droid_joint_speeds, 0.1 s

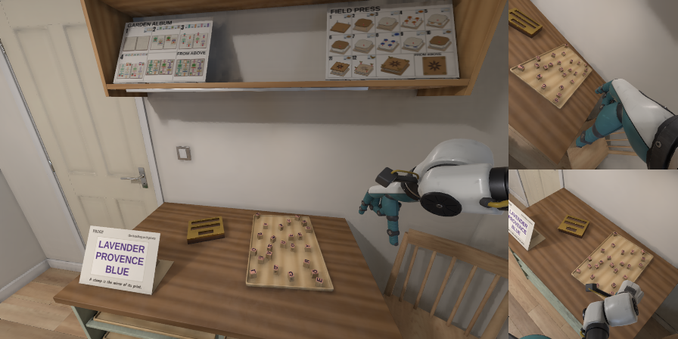R joints -2 136 122 102 -33 43, 465 -352 1205, 0 0 -100, 100 0 0, 72, tips 15 -12 123, 15 106 124, 6 44 74, -10 40 66, -22 39 59. Torso joints 363. Base. Head -4 19. Camera 96 -13 1504, 93 -7 -36, -8 -100 0

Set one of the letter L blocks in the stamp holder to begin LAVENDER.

[0.01, -0.02, 0.01, -0.01, -0.02, 0.00, 0.25, 0.000, 0.000, 0.000, 0.000, 0.000, 0.000, 0.000, 0.000, 0.000, 0.000, 0.000, 0.000, 0.000, 0.000, 0.000, 0.000, 0.035, -0.107, 0.60, 0.00, 0.00]
